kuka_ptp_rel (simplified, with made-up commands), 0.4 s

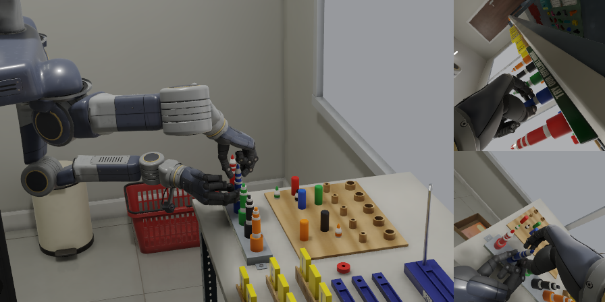R joints 49 100 -105 113 56 -59 76, 489 -167 125, -1 -1 -100, 100 4 -1, 19, tips 15 30 124, 24 65 126, 6 63 125, -10 41 60, -22 40 54. L joints -77 10 46 84 75 -26 -171, 487 -166 70, 94 -35 -5, 35 94 0, 12, tips 15 -33 124, 23 -60 125, 6 -61 125, -10 -43 56, -22 -41 51. Torso joints 595. Base. Camera -191 -1640 905, 37 83 -41, 91 -42 -4

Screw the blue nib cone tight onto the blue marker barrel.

R: PTP_REL {A1 7.19, A2 -1.06, A3 0.62, A4 -6.33, A5 25.28, A6 17.79, A7 -52.57}
R: GRIP(19.9)
R: SET_middle({middle_x 0.0, middle_y 1.0, middle_z 1.2})
R: SET_ring({ring_x -0.7, ring_y 1.0, ring_z 3.8})
R: SET_little({little_x -0.7, little_y 0.5, little_z 0.9})
L: PTP_REL {A1 0.04, A2 0.07, A3 -0.01, A4 0.06, A5 -0.27, A6 -0.05, A7 0.25}
L: GRIP(0.5)
